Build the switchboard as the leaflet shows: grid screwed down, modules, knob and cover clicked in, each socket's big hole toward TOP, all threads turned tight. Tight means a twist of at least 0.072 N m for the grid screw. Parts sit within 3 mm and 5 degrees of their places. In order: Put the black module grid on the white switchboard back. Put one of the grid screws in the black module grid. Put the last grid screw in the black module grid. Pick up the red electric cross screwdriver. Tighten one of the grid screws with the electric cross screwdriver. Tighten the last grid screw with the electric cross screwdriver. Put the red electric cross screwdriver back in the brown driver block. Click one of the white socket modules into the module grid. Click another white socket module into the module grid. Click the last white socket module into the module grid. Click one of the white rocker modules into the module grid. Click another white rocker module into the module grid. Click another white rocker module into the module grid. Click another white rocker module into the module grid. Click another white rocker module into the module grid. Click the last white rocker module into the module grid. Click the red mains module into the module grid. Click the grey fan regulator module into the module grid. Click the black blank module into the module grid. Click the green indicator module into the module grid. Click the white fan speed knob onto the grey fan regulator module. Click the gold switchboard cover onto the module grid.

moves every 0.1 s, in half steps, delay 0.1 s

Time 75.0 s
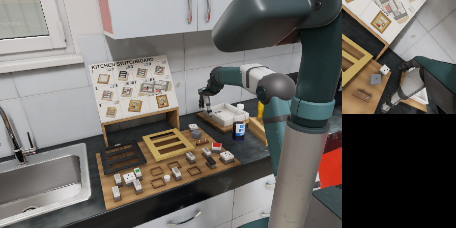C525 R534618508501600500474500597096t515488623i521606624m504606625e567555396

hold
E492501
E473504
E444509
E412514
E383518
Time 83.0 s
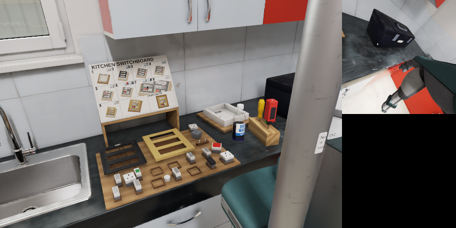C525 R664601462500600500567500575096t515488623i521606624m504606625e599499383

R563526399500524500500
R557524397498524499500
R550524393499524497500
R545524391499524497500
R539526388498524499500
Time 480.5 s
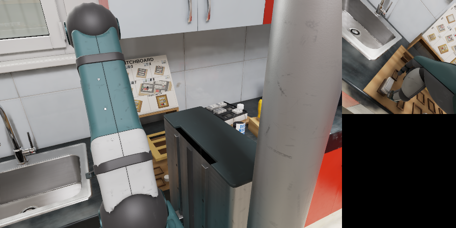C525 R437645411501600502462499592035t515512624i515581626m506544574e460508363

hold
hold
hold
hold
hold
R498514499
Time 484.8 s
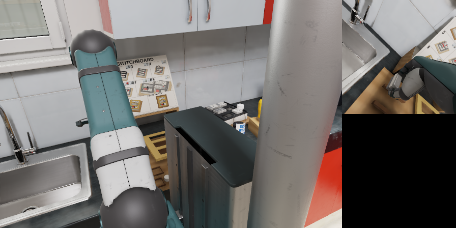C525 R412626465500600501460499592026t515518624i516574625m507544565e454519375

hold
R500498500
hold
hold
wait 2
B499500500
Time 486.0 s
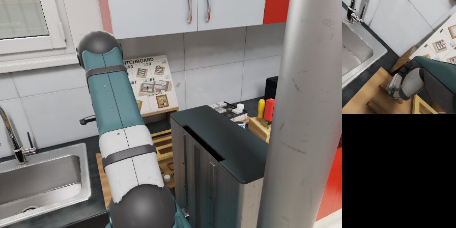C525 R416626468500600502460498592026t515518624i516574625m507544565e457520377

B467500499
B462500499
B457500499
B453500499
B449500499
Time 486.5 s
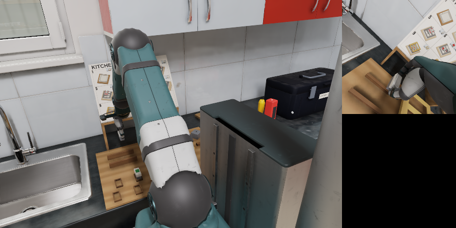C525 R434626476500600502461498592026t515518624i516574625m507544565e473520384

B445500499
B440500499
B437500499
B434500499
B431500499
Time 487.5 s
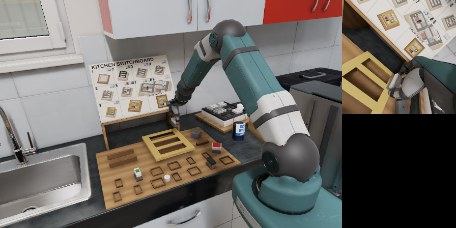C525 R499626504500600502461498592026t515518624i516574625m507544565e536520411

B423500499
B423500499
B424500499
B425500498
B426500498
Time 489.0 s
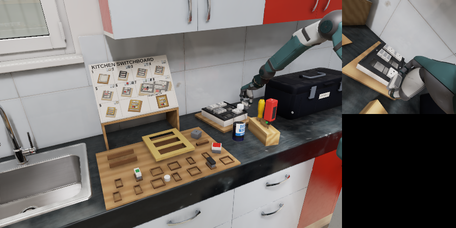C525 R599626545500600502463498593026t515518624i516574625m507544565e636520453

B465500499
B470500499
B476500500
Rt501506499i500493499m500501499 B482500500
B487500500
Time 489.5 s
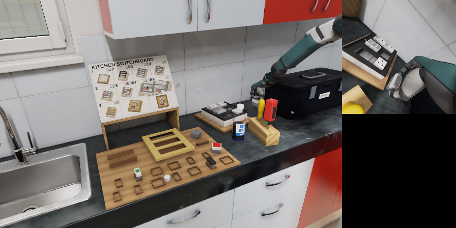C525 R614626551500600502463498593026t515518624i516574625m507544565e653520459

B492500500
hold
hold
hold
hold
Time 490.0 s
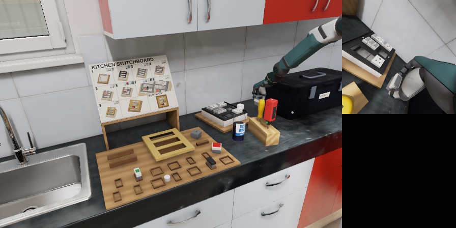C525 R617626552500600502463498593026t516518624i515574625m507545564e656520461

hold
R479500511500498500500
R453500523500494500500
R428500538500490500500
R412500547500490500500
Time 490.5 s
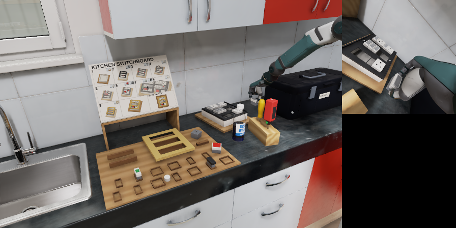C525 R610626556500600502460498592026t516518624i515573625m507545564e654523462

R403500551500488500500
R400500551502488501500
R401500550502490501500
R408500547502492501500
R425500538502492501500
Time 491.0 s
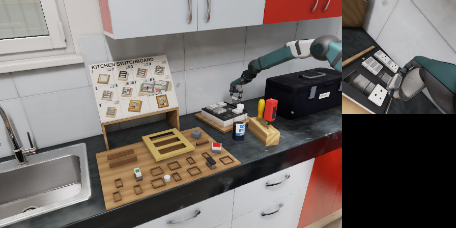C525 R586626569501600501451499587026t516518624i515573625m507545564e643541470

R447500526
R471500513502498501500
hold
hold
Rt499507499
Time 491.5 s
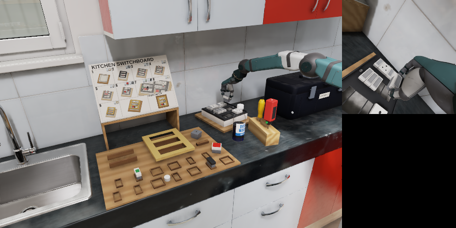C525 R576626574500600502449499586026t516518624i515573625m507545564e638559474

hold
hold
hold
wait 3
R502498501
hold
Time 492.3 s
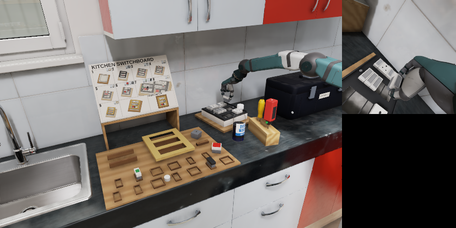C525 R576626574500600502449498586026t515518624i515574625m507545564e638558474

hold
hold
R495524497
R490548494499500502500
R490558494
R493550496501502503500
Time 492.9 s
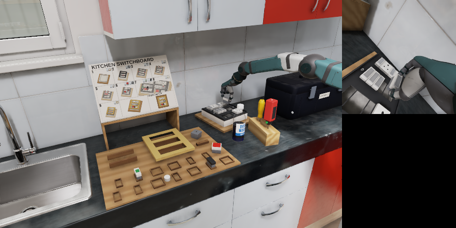C525 R575631573500600502449498586026t514518624i515574625m507545564e637561474

R498536496
R499524497500500500500
R500518500
R500518500
R500510500
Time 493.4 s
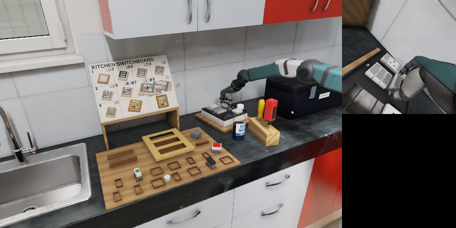C525 R575640573499600502449498586026t514518624i515574625m507545564e636565475

hold
hold
R502500501t501508500i501491499
R502502501t501514498i502486497m500500501
R502506501t502519497i503482496m500500499
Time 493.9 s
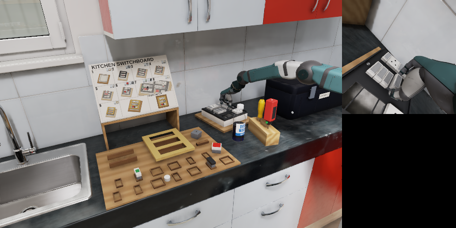C525 R575641573499600502449498586026t515518624i515573625m507545564e636566475

R500512500i502482496
R500516500t501520496i502482496
R498520499
R498520499
hold
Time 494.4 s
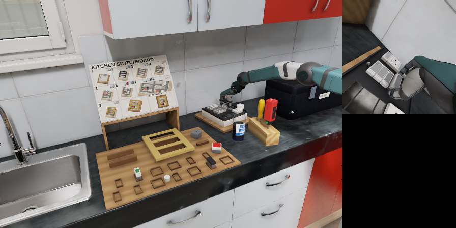C525 R575643573499600502449498586025t515518624i515572625m507545563e636568475

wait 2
Rt501510499i501491499
Rt500501500i500500501
Rt500498500i500502500
Rt500496500i500504500
Rt500494500i500507499m500499503
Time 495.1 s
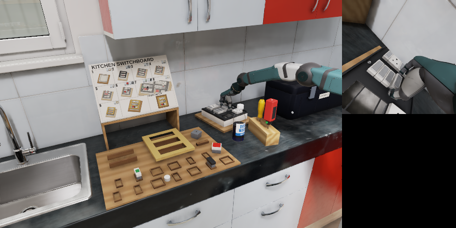C525 R574644573499600502449498586028t515517624i515574626m507545563e636569475

Rt500494500i500507500m500499506
Rt500494500m500498507
Rt500494500m500500506
Rm500500505
Rt500495500
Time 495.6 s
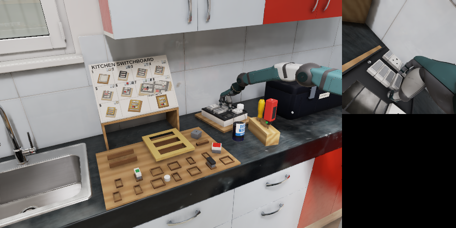C525 R574644573499600502449498586035t515512624i515581626m507543570e636569475

R501502498
R501498498t500497500m500500501
R500486500
R500468500t500501500
R504460493497500498500t500504500
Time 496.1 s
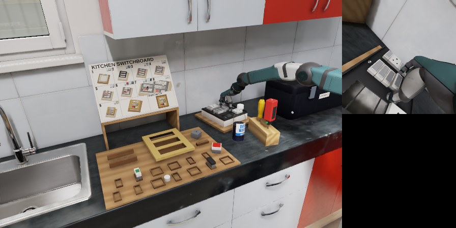C525 R575643573499600501449498586039t515508624i515582626m507543574e636568475

R513468480490500494500
R518480471486500492500
R519488469485500491500
R516496474486500492500
R508508486
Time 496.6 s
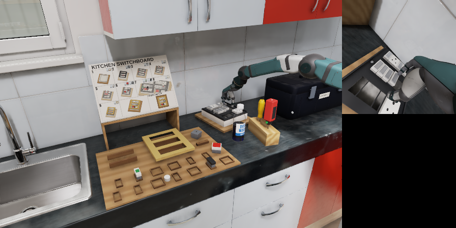C525 R578636567504600493449508586036t515512624i515582626m507543574e637559474

R502516497
R500524500
R500530500
R501536498
R502538497
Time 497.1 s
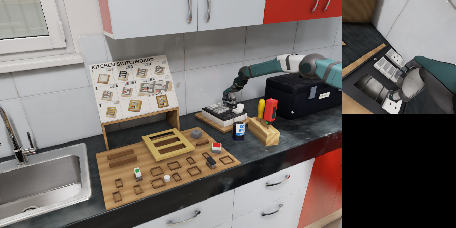C525 R579638566505600491450510586035t515512624i515580625m507543574e637560474

hold
hold
Ri499504501
hold
R504514498i499505501
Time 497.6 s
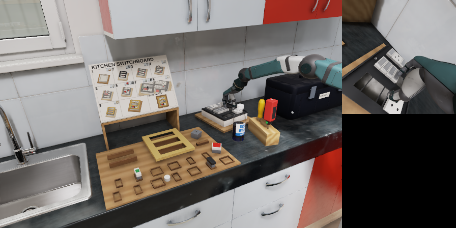C525 R578640566504600493449509586034t515512624i515578625m507543574e637560474

R504492498i499506500
R504470498i500506500
R503452499i500503500
R503458499i500498500
R500478500i500497500
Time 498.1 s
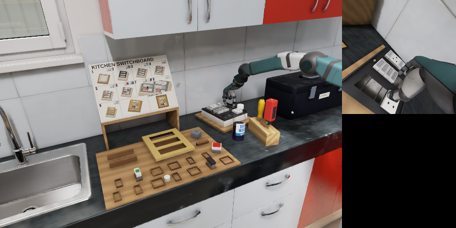C525 R579633565506599490450511586037t515512624i515584625m507543574e637557474

R500496500
hold
hold
R500500500
hold
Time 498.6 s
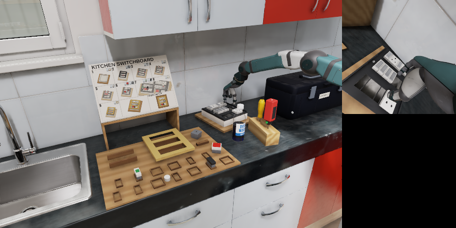C525 R579632565506599490450512586035t515512624i515582625m507543574e637556473

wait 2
Ri501501500m500500501
Rt500494501i502507501m499501512
Rt500486501i504515501m498510532
Rt500480499i505520499m498538547
Rt500482498i505515498m498560538
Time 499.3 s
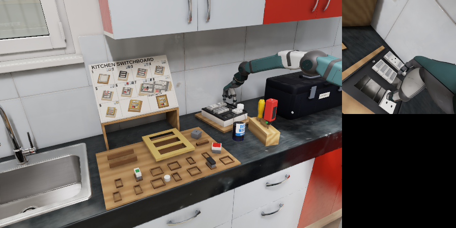C525 R579632565506599490450512586045t515506625i517589627m506544588e637556473

Ri503510498m500545520
Rm500527502
Rm500512499
hold
hold
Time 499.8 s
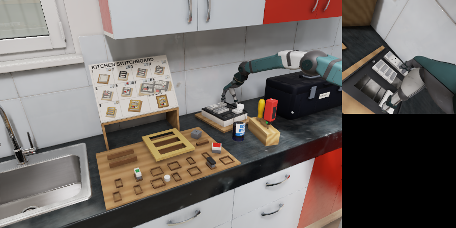C525 R579632565506599490450512586096t515488623i521606624m504602626e637556473

R513484490500502500500t500511501i500484501m500489499
R531464477501506503500
R551442463502508504500t500514501i500487501m500488500
R563430454504510505500t500512500i500489500m500487500
R568424450504512505500t500512500i500495500m500487500
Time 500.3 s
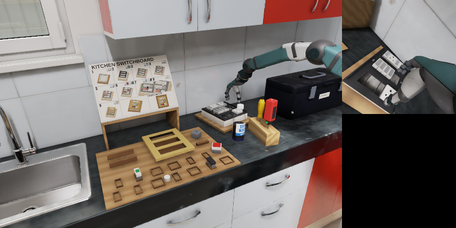C525 R585625561504600491452510587078t515499624i521591625m504594625e641542470

R569422449501512506500t500505500i500497500m500494500
R569422449502512504500t500504500i500497500m500495500
R571422450502512504500t500503500m500499500
R571422450502512504500t501517498i500488499m500494499
R571422450502512504500t500506500i500496500m500498500
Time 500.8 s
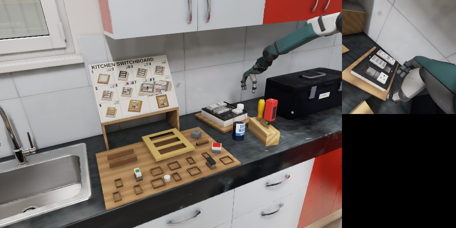C525 R602605548497600495461504592057t515510624i521583626m504582625e654515454

R570424447501512506500t500498500i500501500m500500501
R571428445501514506500m500502501
R574436445501514506500t500495500
R572446443502514504500
R560464452502512504500
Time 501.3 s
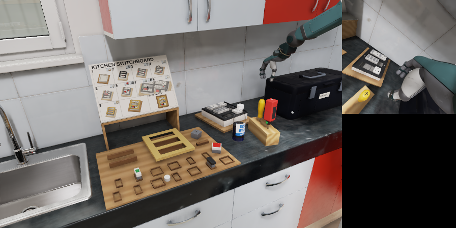C525 R620586534492600499473499596053t515513624i521581625m504581626e667499433

R544480463501510503500
R523492481
R509498496
hold
hold
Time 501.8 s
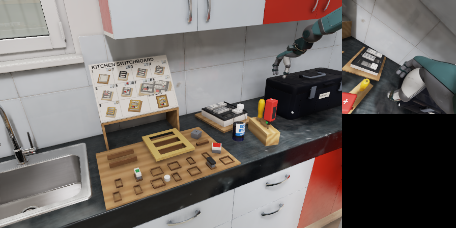C525 R630581526489599501479497598054t515512624i521581625m504581626e672495422

hold
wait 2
B501500500
B506500500
R498500499 B514500500
B522500500
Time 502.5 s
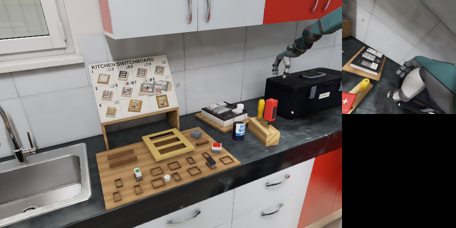C525 R630581526489599501479497598054t515512624i521581625m504581626e671495421

B529500501
B535500501
B541500502
B548500502
B554500502
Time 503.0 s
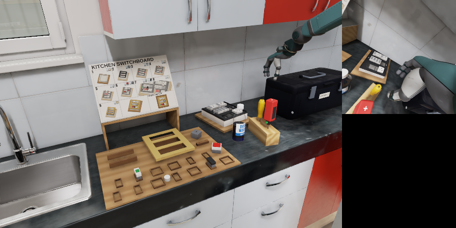C525 R614581520489599501479497598054t515512624i521581625m504581626e657495415

B559500501
B563500502
B566500502
B570500502
B572500502
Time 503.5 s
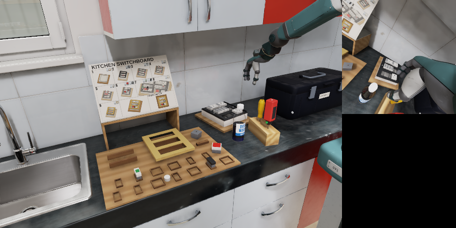C525 R584581508489599500479497598054t515512624i521581625m504581626e627495403

B574500503
B575500503
B575500502
B574500502
B572500502
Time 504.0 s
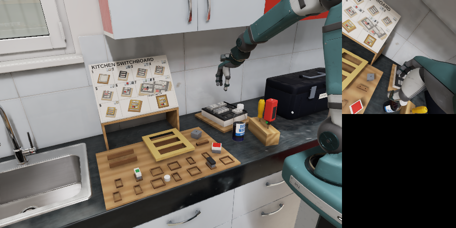C525 R547581492489599500478497597054t515512624i521581625m504581626e591495388

B570500502
B567500502
B564500502
B560500502
B554500502
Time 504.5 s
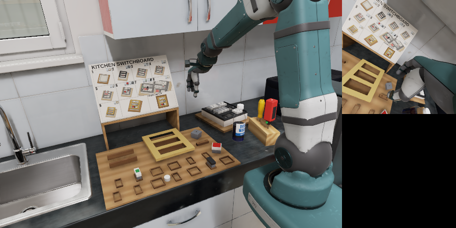C525 R513581477489599500477497597054t515512624i521581625m504581626e558495374

B549500502
B543500501
B536500501
B529500501
B523500501
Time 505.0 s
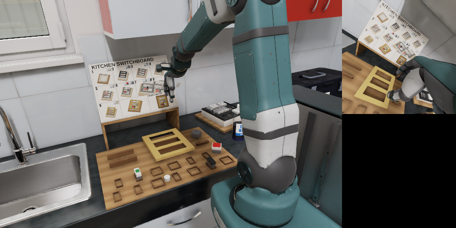C525 R490581467489599500477497597054t515512624i521581625m504581626e535495364

B516500500
B508500500
B502500495
B500500482
R502500501 B500500463
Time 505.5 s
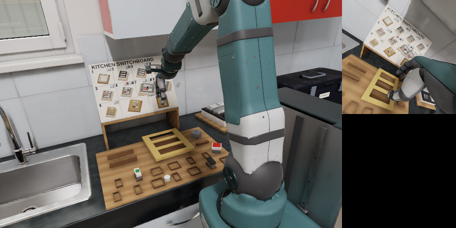C525 R483581464489599500477497597054t515512624i521581625m504581626e528495361

B500500448
R502500501 B500500437
B500500432
B500500432
B501500439
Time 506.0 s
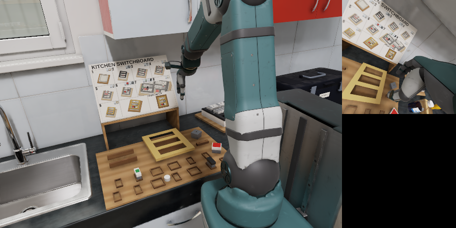C525 R507581475490599502495497600054t515512624i521581625m504581626e531495365

B501500449
B500500464
R498500499 B500500481
hold
hold
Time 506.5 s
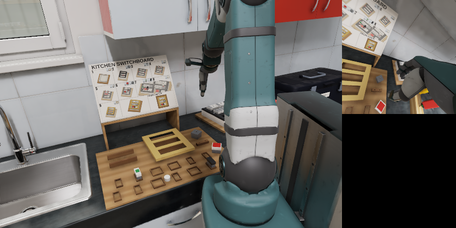C525 R527581480490599504512497599054t515512624i521581625m504581626e534495368

hold
hold
hold
hold
R508518500500502500500
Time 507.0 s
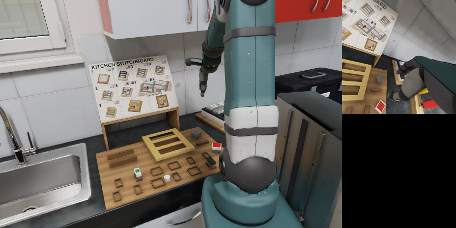C525 R527581480490599504511497599054t515512624i521581625m504581626e534495368

R521538499500504500500
R533562499500508500500
R541576501500510500500
R547586501500510500500
R549588499500510500500
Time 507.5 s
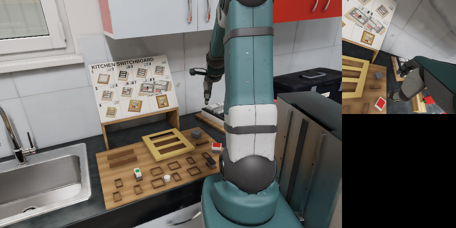C525 R533593480490599504516498599054t515512624i521581625m504581626e535497373

R549588499500510500500
R549588499502510500500
R549586499502510499500
R546580498500508500500
R537562498500508500500
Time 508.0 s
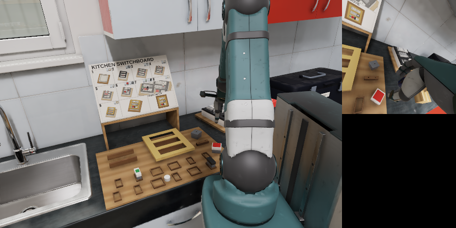C525 R545616480490599505525497597054t515512624i521581625m504581626e539503387

R527542500
R515522499
hold
R502500499500500500500
hold
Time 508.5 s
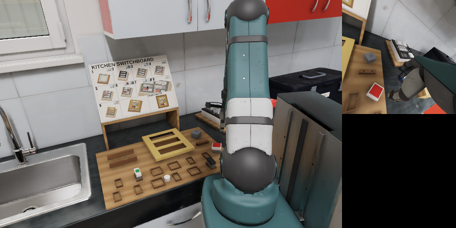C525 R551626480491599506529497596054t515512624i521581625m504581626e542507393

hold
hold
hold
R492520500500498500500
R484544500500496500500
R478568499500494500500
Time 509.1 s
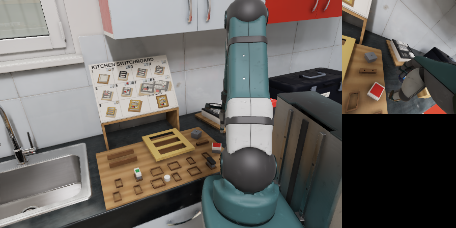C525 R550629480491599506528497596054t515512624i521581625m504581626e542507394

R474578498500494500500
R476570498
R482550500502496500500
R490526500
hold
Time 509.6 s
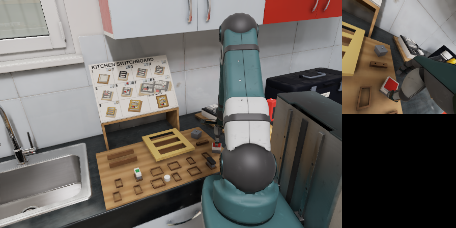C525 R544645480491599505524497597054t515512624i521581625m504581626e541516405

hold
hold
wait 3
R500514500
R498530500
R498536500
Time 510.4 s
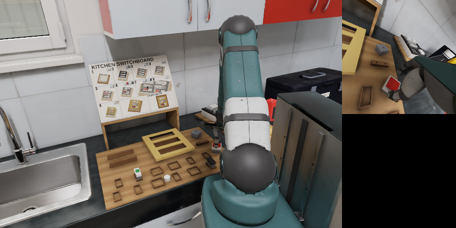C525 R544647480491599506524497597054t515512624i521581625m504581626e541518407

R500530500
R500518498
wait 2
R500500500
Rt500506500i500495500m500495500
hold
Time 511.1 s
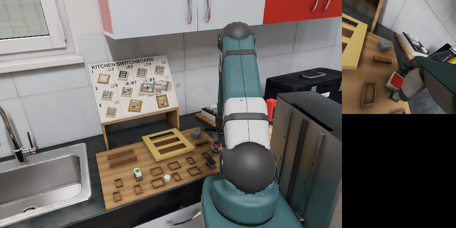C525 R544653479491599506524497597054t515512624i521581625m504581626e541522411

Ri500495500m500495500
Rt500504500i500495500m500495500
Rt500504500i500495500m500495500
Rt500502500i500498500m500499500
Rt500507499i500496499m500499499
Rt501513498i500494499m500498499
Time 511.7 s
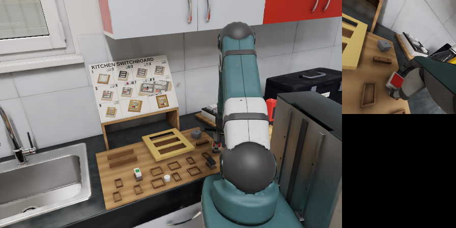C525 R544653480491599506524497597043t515517625i521574626m504575626e541522411

Rt501513498i500493499m500496499
Rt501514498i500491499m500494499
R500498500i499490498
R500492500
R500484500
R500468500
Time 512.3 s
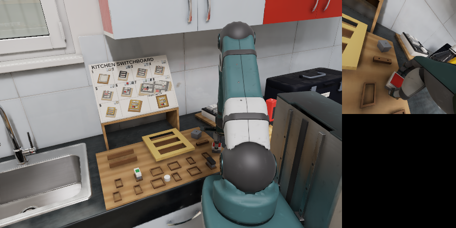C525 R544652480491599506524497597040t515519624i521574625m504574625e541521410

R500452500
R500436500
R495428505498498500500
R479426522498494500500
R460432540500490500500
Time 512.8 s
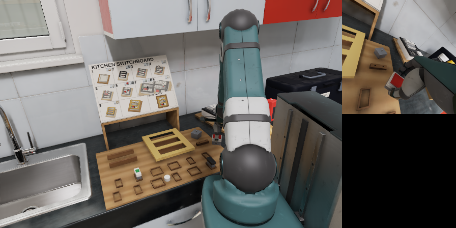C525 R544639480491599505524497597040t515518624i521573625m504574625e540513402

R444442555500488500500
R436450563500488500500
R433454567500486500500
R431454566500488500500
R434454565502488500500
